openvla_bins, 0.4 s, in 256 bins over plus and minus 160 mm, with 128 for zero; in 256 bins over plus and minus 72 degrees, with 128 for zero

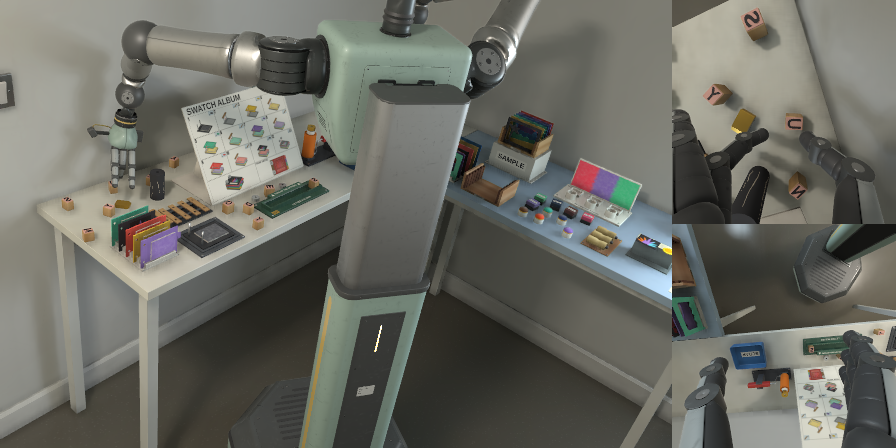R 175 -373 1940, -15 83 54, -65 33 -69, 126, tips 0 -75 145, 23 74 147, 0 74 147, -23 74 147. L -625 -148 1918, -29 86 41, -43 -50 75, 35, tips 0 27 144, 23 -101 131, 0 -25 146, -23 -100 132. Base. Camera 1074, 15 -83 -54

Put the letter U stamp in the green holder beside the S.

128 128 128 128 128 128 255 128 128 128 128 128 128 128 128 128 128 128 128 118 134 137 127 129 129 70 128 128 128 128 127 127 128 128 128 128 128 128 128 128 128
